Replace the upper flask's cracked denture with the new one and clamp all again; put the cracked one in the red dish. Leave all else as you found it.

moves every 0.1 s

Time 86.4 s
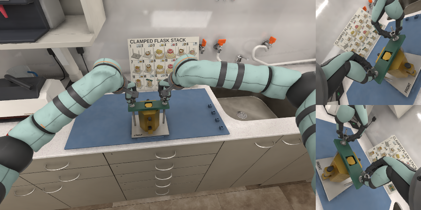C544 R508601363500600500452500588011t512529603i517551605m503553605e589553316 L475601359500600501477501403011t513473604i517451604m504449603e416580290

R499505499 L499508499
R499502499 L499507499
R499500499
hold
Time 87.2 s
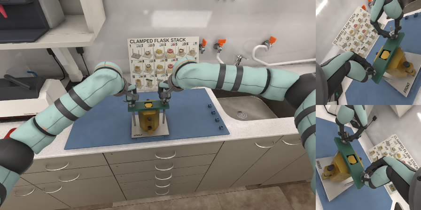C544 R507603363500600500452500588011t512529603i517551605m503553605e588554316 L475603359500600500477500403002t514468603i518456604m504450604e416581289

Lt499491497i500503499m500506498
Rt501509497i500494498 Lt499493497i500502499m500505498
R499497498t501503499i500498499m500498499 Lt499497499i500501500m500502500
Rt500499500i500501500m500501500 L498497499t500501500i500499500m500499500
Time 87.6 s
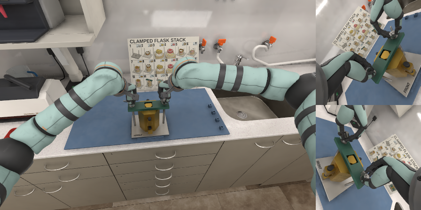C544 R507603363500600500452500588012t513528604i518552605m503553605e588554316 L475603359500600500477500403002t514468603i518456604m503450604e416581289

R499497498t500499500i500501500 Lt500502500i500498500m500498500
Rt500498500i500502500m500502500 L499498499t500502500i500497500m500498500
R497499501501498500500t500498500i500502500m500502500 L499499502501503500500t499502500i500496500m500497500
R495499504502495501500t500494500i500505500m500505500 L498500506502508499500t499506500i500492501m500495500
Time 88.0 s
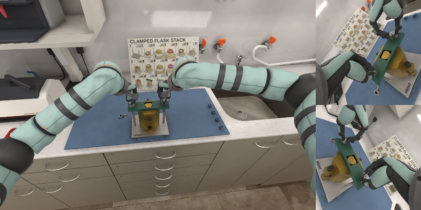C544 R507603364500600501450499586018t512525604i518554605m503556605e588555316 L475603360500600501473501404008t514470603i518453603m503447604e416581289

R495500506502494501500t500487500i500511500m500511500 L498500508502510499500t499512501i500484501m500488501
R494500506502494501500t501483500i500514500m500513500 L497500509502509499500t498520500i500481501m500484501
R488501502t501484499 L495500509502506499500t498520500i500483501
R481501500t500488499 L493501507501502500500t499516500
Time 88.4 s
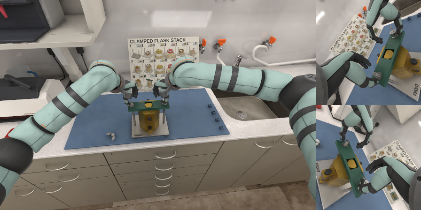C544 R502604366498600502444497583048t513507604i518568605m503568605e586556317 L473604364502600504463504407046t513491604i518433605m503432605e415581289

R479500507t500498500 L492500508t500505500
R483498518t499503501 L494498512t500498500
R497497524t500506501 L504498518
R512498524t500508501 L514499521
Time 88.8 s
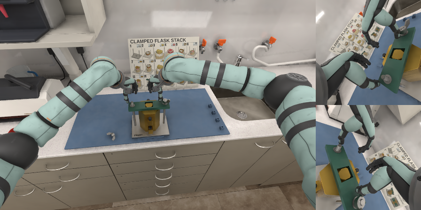C544 R499604374498600502444497583052t514505604i518569605m503569605e579557320 L474604372502600503463504407049t513492604i518431605m503430605e419579291

R525499513t499508500 L525498510
R531499498t497506500 L530498495
R524499481t496503500 L522498480
R510499469 L508498469
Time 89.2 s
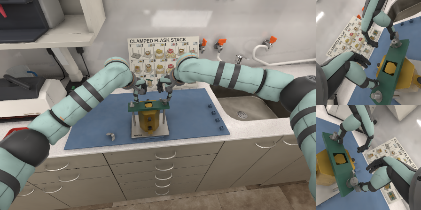C544 R508604373498600503444497583043t513514604i518569605m503569605e587557316 L482604369501600504463504407048t513491604i518431605m503430605e425578292

R491498470t498497500 L489498471
R475498479t500496500e487498506 L473498481
R469499496t501495500 L468499499
R471499514t504497500 L473499515
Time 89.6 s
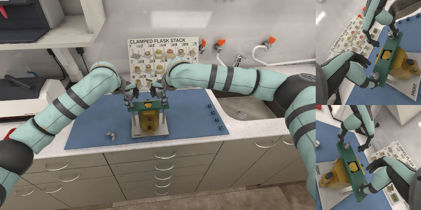C544 R501604366498600503444497583048t508508604i518569605m503569605e584557318 L474604363501600504463505407048t513491604i518431605m503430605e415582289

R486499525t505500500 L489499525
R504498529t504503500 L506499528
R522498520t501503500 L522499518
R532498506t500503500 L532498503
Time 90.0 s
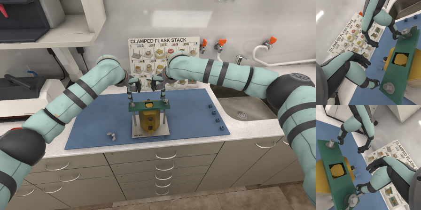C544 R503604376498600502444497583048t516508604i518569605m503569605e581557319 L478604373502600503463503407048t513491604i518431605m503430605e424577292

R528499488t498503500 L527497486
R518499473t497501500 L516497473
R500499469t496499500 L497498470
R482498473t498497500 L481498474
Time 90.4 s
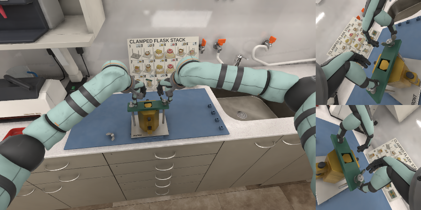C544 R507604367498600503444496583044t511512604i518569605m503569605e588556315 L480604363501600504463504407048t513491604i518431605m503430605e421581291

R471498488t500496500 L471499490
R468498505 L469500507
R478499520t504499500 L480500521
R494499529t504502500 L496499529
